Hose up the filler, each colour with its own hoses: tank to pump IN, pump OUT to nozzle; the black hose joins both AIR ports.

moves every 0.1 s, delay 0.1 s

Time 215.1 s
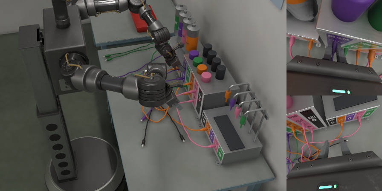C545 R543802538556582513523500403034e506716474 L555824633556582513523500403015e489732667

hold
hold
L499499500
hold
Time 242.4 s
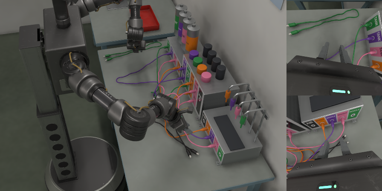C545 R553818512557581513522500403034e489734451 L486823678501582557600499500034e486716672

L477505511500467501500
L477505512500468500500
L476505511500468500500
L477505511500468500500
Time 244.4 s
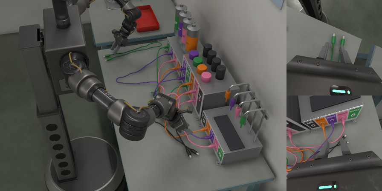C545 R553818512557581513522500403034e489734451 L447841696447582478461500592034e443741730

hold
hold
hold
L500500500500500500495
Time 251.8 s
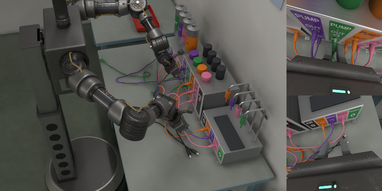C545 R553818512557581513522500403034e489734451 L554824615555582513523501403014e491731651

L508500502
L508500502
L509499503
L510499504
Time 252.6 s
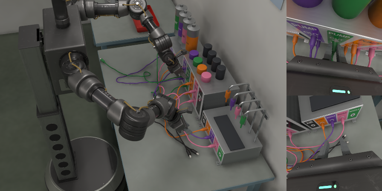C545 R553817512557581513522500403034e489734451 L557824616554583513522501403014e491732650

L514500506500500496500e501507504
L517500508e501509505
L519500509501499495500e500509504
hold
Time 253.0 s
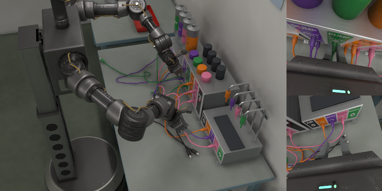C545 R552817512557581514522500403034e489734451 L558824617555583512521500402014e491734651

hold
L511499505
L505499503500499498500
L501499501500499500500
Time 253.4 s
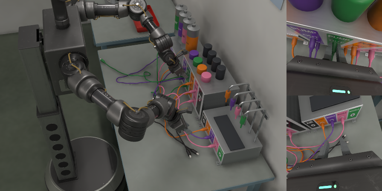C545 R553817512557581513522500403034e489735451 L559824617556582512522500402014e491735652

L498499499
L497499499
hold
hold
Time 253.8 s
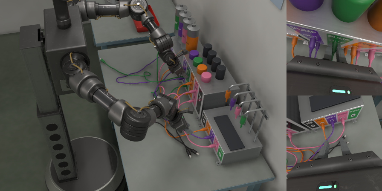C545 R554818512557581513522500403034e489735451 L559824617556582513522500403014e491734652

L499499500
hold
hold
hold
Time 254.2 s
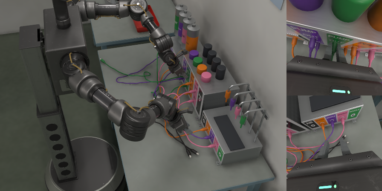C545 R553818512557581513522500403034e489735451 L559824617556582513522500403014e491735652

L500500500
hold
hold
hold
L499500500500500500515
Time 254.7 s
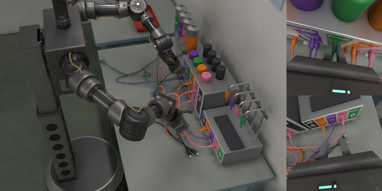C545 R553818512557581513522500403034e489735451 L559824617556582513522500403014e491735651

hold
hold
hold
hold
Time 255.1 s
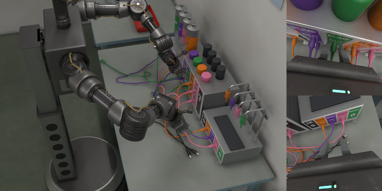C545 R553818512557581513522500403034e489735451 L559824617556582513522500403029e491735652

R497495502 L498496500
R491487504 L493490499
R484476509499500501500 L484482506
R476465512 L474477516500500501504
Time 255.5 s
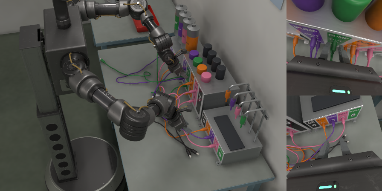C545 R551815513557581513522500403034e489734451 L557822616556582513522500403029e491733652

R476466513 L468477531
R482474510 L465483545
R490485506 L465487553e485480555
L466489555e481481556
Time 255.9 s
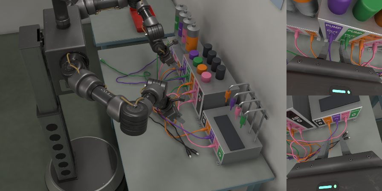C545 R543802518556582513522500403034e489726452 L543813633556582513522500402033e487723672

L465489554e477484556
L464489554e474487554
L464489554e469489555
L465489554e465489553
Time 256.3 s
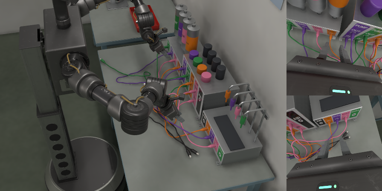C545 R543802518556582513522500403034e489726452 L529808654556582513522500402033e477717694

L465490554e459493555
L465490553e454494553
L468491549500499500500e453497548
L472491542e455499541
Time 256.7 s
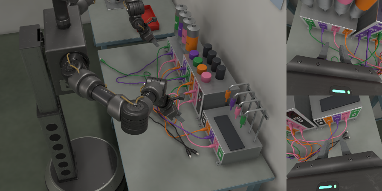C545 R543802518556582513522500403034e489726452 L515804675556582513523500403033e459714716

L479493531e465502529
R500500500 L487496520e476500518
L494498511
hold
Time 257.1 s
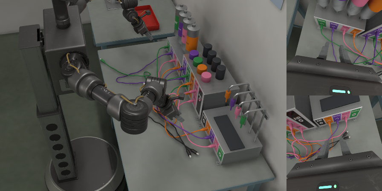C545 R542802518556582513522500403034e490726452 L509802684556582513523500403033e449715724

hold
hold
hold
B500500501
B500500510
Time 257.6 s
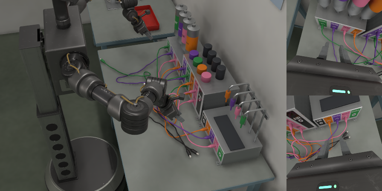C545 R543802518556582513522500403034e490726452 L509802685556582513523500403033e448715725

B500500524
R500500502 L499500501 B500500540
L498501503 B500500553
R500499503 B500500562
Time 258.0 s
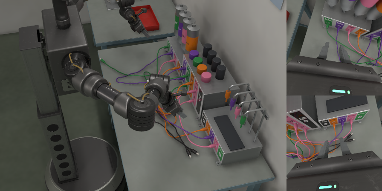C545 R547802527555582517529500404034e498726458 L502802691555582517529500404033e438715728

B500500567
B500500569
R500500500 B500500567
B500500560
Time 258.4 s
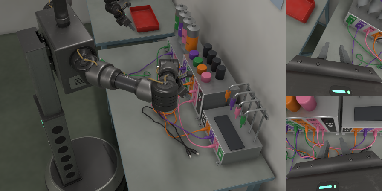C545 R555802564550582528550500413034e526726489 L474802714549582529550500414033e399715734

B500500549
R500500498 B500500538
L501499499 B500500523
R500500497
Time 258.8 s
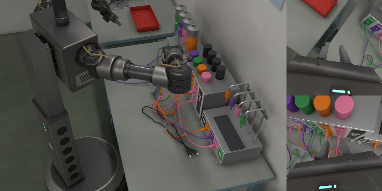C545 R555802586546582534561500420034e535726504 L455802723545582535561500421033e383715734

R500500497 L502499498
hold
hold
hold
